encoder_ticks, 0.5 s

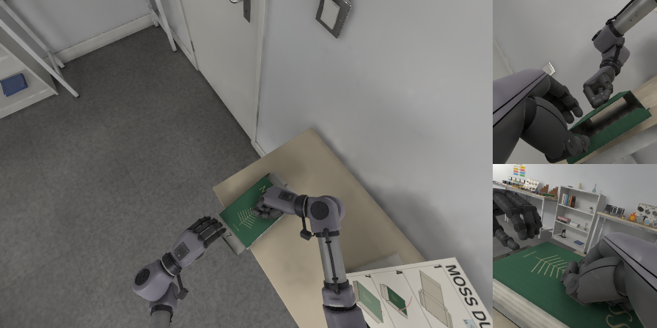R joints -14 -3 112 53 -76 -44, 345 -66 21, -10 51 -85, 68 66 31, 0, tips 34 65 102, 22 42 64, 5 40 64, -11 38 59, -27 36 54. L joints -26 2 84 -67 64 52, 298 66 39, 45 -69 -57, -31 48 -82, 26, tips 15 -26 124, 22 -67 126, 5 -67 125, -13 -68 122, -32 -68 110. Torso joints 504. Base. Head -8 69. Camera 215 -8 792, 36 -5 -93, -14 -99 0
1891,2010,3324,2655,1180,1553,0,34,65,102,22,42,64,5,40,64,-11,38,59,-27,36,54,1747,2069,3008,1281,2775,2645,26,15,-26,124,22,-67,126,5,-67,125,-13,-68,122,-32,-68,110,504,0,0,2048,1957,2830

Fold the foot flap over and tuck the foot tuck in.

1891,2013,3311,2661,1183,1548,0,32,61,105,22,42,64,5,40,64,-11,37,58,-27,37,54,1781,2040,2933,1326,2832,2583,25,15,-26,124,23,-67,126,5,-67,125,-12,-68,122,-32,-68,109,504,0,0,2048,1958,2830
